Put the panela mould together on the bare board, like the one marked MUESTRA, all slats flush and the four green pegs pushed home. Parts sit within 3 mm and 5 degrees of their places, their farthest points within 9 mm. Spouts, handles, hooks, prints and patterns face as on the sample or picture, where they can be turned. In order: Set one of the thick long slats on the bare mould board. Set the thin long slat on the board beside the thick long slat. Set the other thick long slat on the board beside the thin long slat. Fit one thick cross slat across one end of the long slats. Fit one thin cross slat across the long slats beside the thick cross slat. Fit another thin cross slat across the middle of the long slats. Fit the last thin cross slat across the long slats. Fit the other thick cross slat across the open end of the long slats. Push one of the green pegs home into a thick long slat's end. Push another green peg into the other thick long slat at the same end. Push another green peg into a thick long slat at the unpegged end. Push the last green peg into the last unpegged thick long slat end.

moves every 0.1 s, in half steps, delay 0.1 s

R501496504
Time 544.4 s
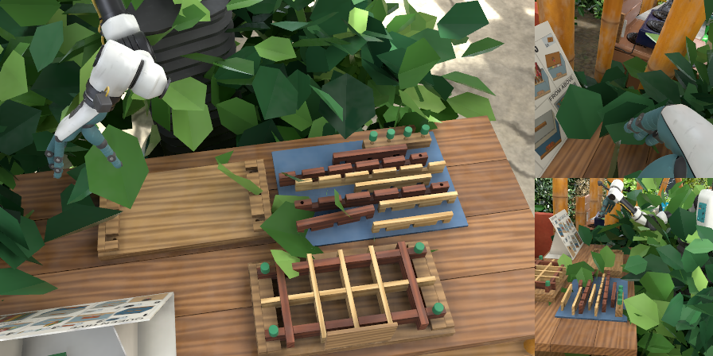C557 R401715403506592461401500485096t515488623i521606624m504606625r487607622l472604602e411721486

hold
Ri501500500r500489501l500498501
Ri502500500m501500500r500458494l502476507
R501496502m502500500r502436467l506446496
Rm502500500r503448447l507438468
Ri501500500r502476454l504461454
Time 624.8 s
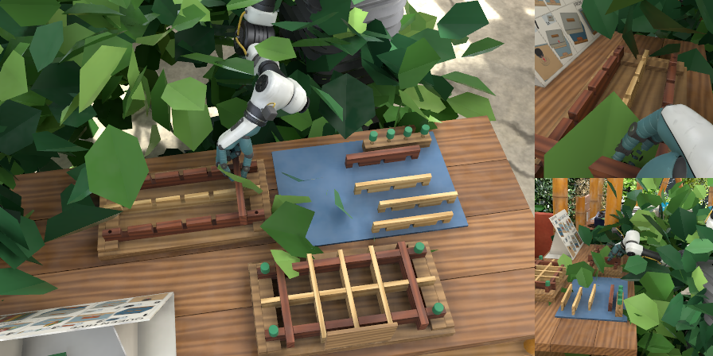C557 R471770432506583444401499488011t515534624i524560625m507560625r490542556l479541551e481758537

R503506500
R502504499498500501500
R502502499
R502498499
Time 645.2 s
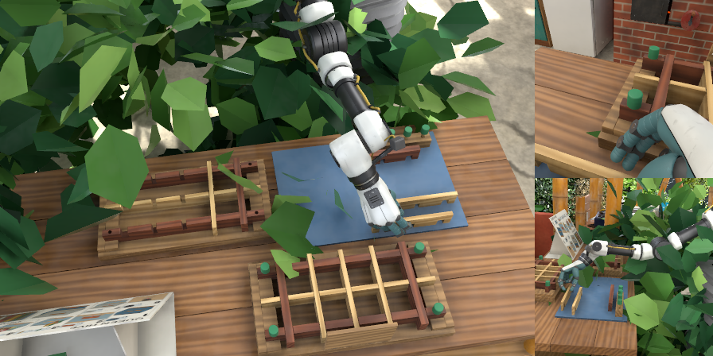C557 R567779404554584508514500401019t515530624i523564625m506563625r490540566l479539559e525731504

R500502503
hold
hold
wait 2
R500494506
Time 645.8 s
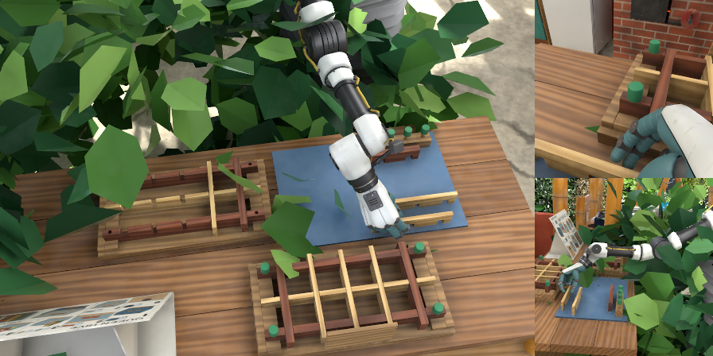C557 R567780404554584508514500401019t515530624i523564625m506563625r490540566l479539559e525731504

hold
hold
hold
Rt500505500i500496500m500495500
hold
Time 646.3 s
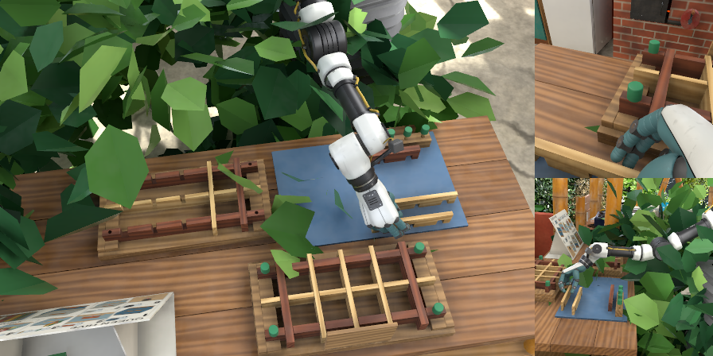C557 R567780404554584508514500401018t515530624i523563625m506563625r490540566l479539559e525731504

Rt500505500m500495500
Rt500505500i500496500m500495500
Rt500505500i500496500m500495500
Rt500500499m500499500
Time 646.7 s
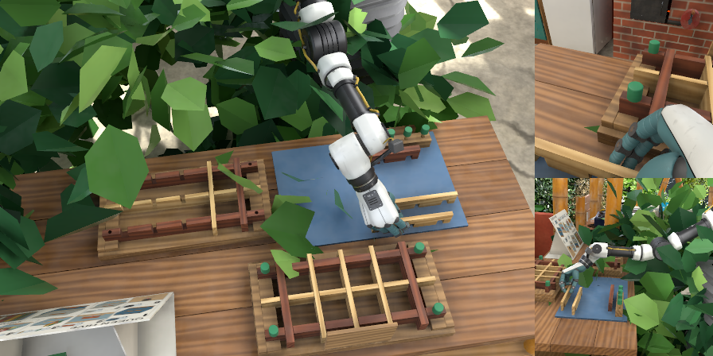C557 R567780404554584508514500401008t515535625i524558625m507557626r490540566l479539559e525731504

Rt500502499i500501500m500498499
Rt501510497i499498499m499495498r500500499
Rt501517495i499495498m499492497r500500497l501500498
Rt502520493i499491497m499490496
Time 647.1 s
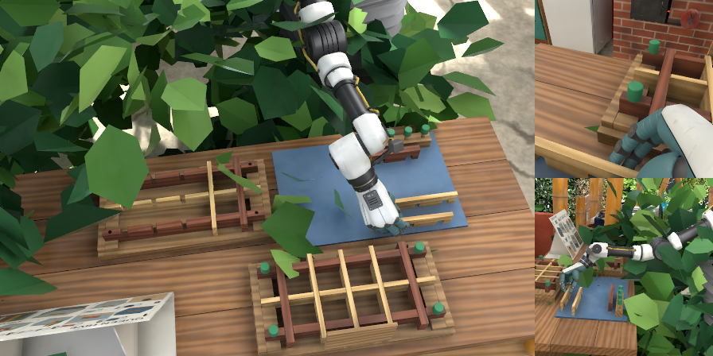C557 R567780404554584508514500401006t516537624i523558625m506557626r490540565l479539559e525731504

R501494502m500490495r500500497l501501497
R501478502t501518493r500500497
R501456504i498491497l501500498
R501434504r500500497l500500498
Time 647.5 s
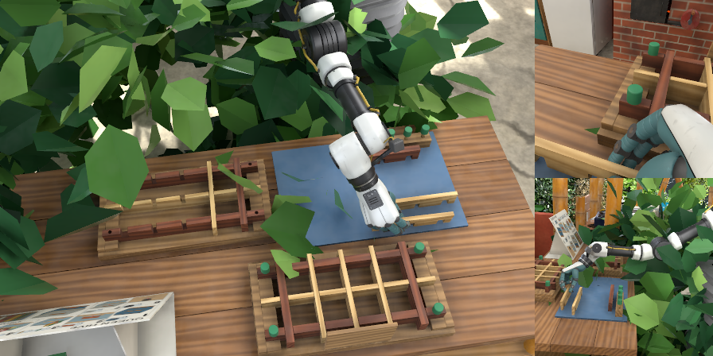C557 R567777404553584508514500401005t516537624i524557625m507556626r490540561l479540556e525732504

R500424506
R491420505500504500500r500500497l500500498
R475430508502510499500
R442454515502520499500r500501498l500501498
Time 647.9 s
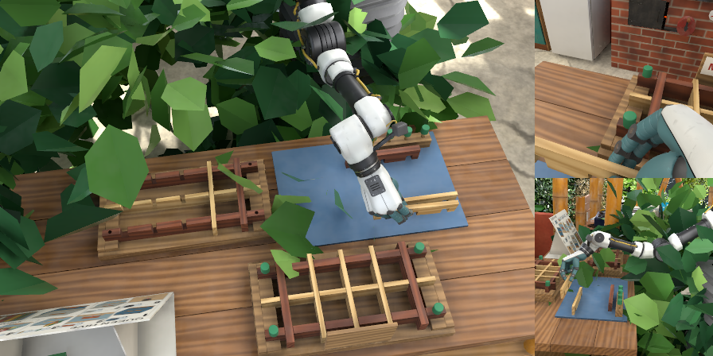C557 R565763405554584506510500401005t516537624i524557625m507556626r491540558l479539553e524734505

R410476521503530497500
R388492526503538497500
R383494525505540496500r499501499l500501499
R381496527505542496500
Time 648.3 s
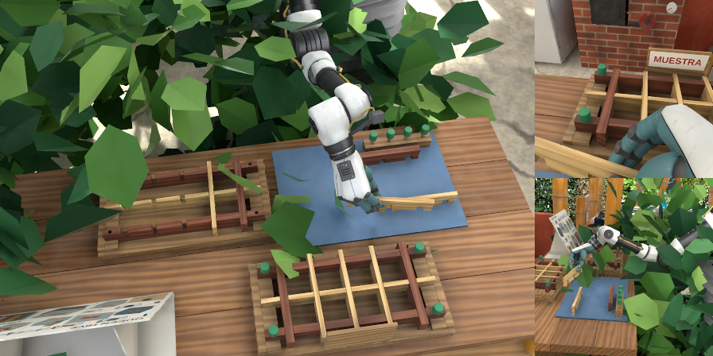C557 R545760409555583495487502401005t516537624i524557625m507556626r490541557l479541552e512745512

R383496525503540497500
R384496527503540497500r500502499l500501499
R386496526503540497500
R386496526505540496500
